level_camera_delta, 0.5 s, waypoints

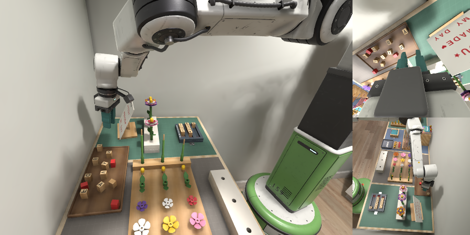R -239 359 552, -9 100 2, 14 -1 99, 25. Base. Camera 508, 4 49 87, 100 -8 0

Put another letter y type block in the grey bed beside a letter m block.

R455583493499462504500
